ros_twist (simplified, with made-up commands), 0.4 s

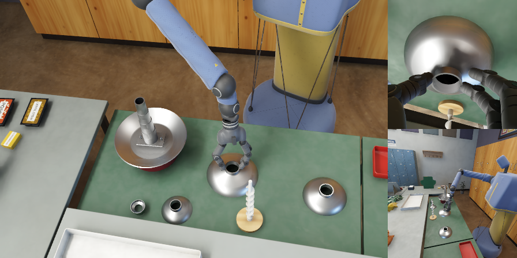R 813 59 64, 31 22 -93, -66 75 -5, 55, tips 0 -46 176, 15 38 176, -15 25 179. Base. Camera 1595 496 1560, -46 -36 -81, -50 86 -10

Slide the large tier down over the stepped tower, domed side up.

twist: {linear: {x: 0.019, y: -0.072, z: 0.173}, angular: {x: -0.01, y: 0.01, z: -0.10}}
gripper: {position: 0.034}
thumb: {thumb_x: 0.000, thumb_y: 0.000, thumb_z: 0.000}
index: {index_x: 0.000, index_y: 0.013, index_z: 0.005}
middle: {middle_x: 0.000, middle_y: -0.017, middle_z: -0.012}
cmd_vel: {linear: {x: 0.000, y: 0.000}, angular: {z: 0.000}}
